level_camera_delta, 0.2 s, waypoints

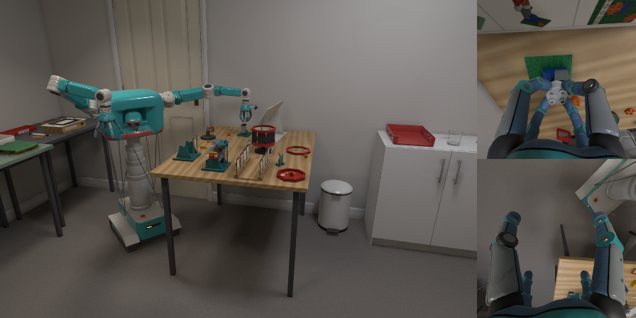R -728 489 1757, 0 100 0, 81 0 59, 126, tips 0 -73 123, 72 0 123, 0 72 123, -72 0 123. L 54 589 2504, 0 100 0, 32 0 -95, 25, tips 0 19 122, 19 0 122, 0 -19 122, -20 0 122. Base. Camera 714, 0 34 94, 100 0 0

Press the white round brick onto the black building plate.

R500500500t500500500i500500500m500500500r500500500 L498502502500499500485t500479487i470500480m499531480r531500479 B500500500
